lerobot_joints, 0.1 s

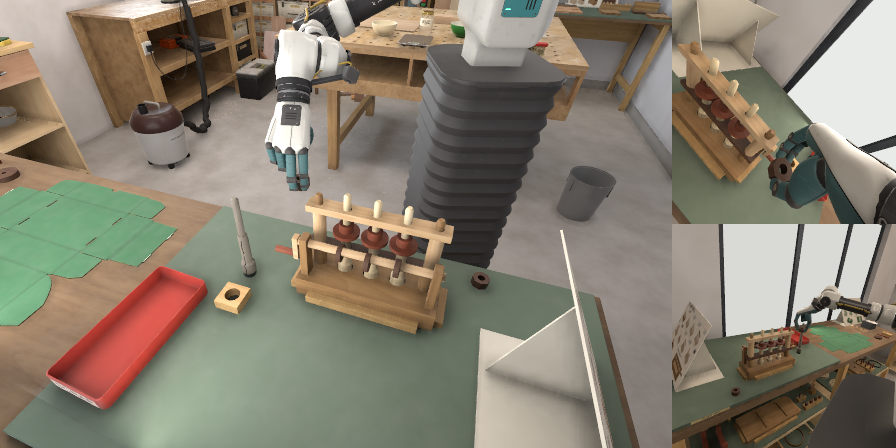R joints 0 65 104 55 -60 18, 458 -500 232, 0 -1 -100, 100 -5 0, 27, tips 15 25 124, 24 66 125, 6 68 125, -10 43 56, -22 42 51. Torso joints 447. Base. Camera 1037 -431 607, -76 0 -65, -1 100 1
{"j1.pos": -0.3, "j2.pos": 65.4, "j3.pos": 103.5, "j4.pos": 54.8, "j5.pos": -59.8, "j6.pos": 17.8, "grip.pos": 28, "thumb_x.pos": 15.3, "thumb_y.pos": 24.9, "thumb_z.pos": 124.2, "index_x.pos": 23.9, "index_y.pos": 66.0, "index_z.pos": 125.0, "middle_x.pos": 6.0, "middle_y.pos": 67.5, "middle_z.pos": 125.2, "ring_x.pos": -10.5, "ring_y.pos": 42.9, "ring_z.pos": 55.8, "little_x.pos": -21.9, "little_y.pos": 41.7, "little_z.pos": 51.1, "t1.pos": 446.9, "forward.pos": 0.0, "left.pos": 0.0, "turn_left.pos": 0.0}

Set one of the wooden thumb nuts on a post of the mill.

{"j1.pos": 10.7, "j2.pos": 62.7, "j3.pos": 97.4, "j4.pos": 68.3, "j5.pos": -67.4, "j6.pos": -6.7, "grip.pos": 13, "thumb_x.pos": 16.2, "thumb_y.pos": 37.9, "thumb_z.pos": 121.2, "index_x.pos": 22.8, "index_y.pos": 59.7, "index_z.pos": 123.3, "middle_x.pos": 5.9, "middle_y.pos": 60.8, "middle_z.pos": 123.0, "ring_x.pos": -10.7, "ring_y.pos": 43.2, "ring_z.pos": 55.6, "little_x.pos": -21.5, "little_y.pos": 41.6, "little_z.pos": 51.0, "t1.pos": 446.8, "forward.pos": 0.0, "left.pos": 0.0, "turn_left.pos": 0.0}
